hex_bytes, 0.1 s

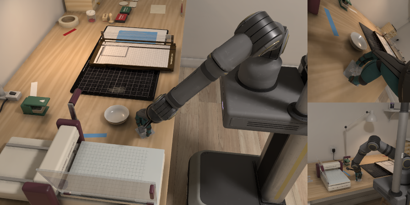R -34 748 667, -1 100 -1, -52 1 85, 41, tips 13 13 104, 18 65 105, 3 68 105. Camera 770, 0 68 73, 100 0 0

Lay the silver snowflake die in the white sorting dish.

829857786800800800AF3800800800800800800800800800
